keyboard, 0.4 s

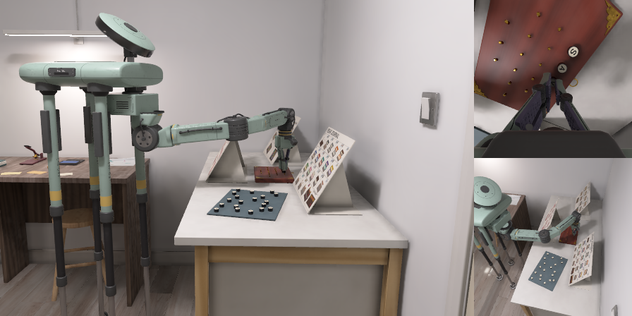R 232 405 1935, 0 100 0, 87 0 49, 7. Base. Camera 462, 0 19 98, 100 -1 0

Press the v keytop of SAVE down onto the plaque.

> f9 z2
